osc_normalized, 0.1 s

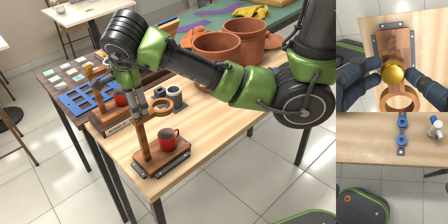R 424 -175 173, 43 25 -87, 50 -87 0, 126, tips 0 -75 146, 12 74 147, -12 74 147. L 310 530 220, -1 -1 -100, 98 18 -1, 27, tips 0 24 145, 12 -21 147, -12 -20 146. Camera -232 554 628, 77 -15 -63, -29 -95 -12

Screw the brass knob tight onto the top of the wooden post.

[0.000, 0.000, 0.000, 0.000, 0.000, 0.000, -1.00, 0.000, 0.000, 0.000, 0.000, 0.000, 0.000, 0.000, 0.000, 0.000, -0.002, 0.002, 0.000, 0.006, -0.002, 0.171, 0.65, 0.000, -0.010, 0.003, 0.000, 0.016, 0.001, 0.000, 0.009, 0.007]
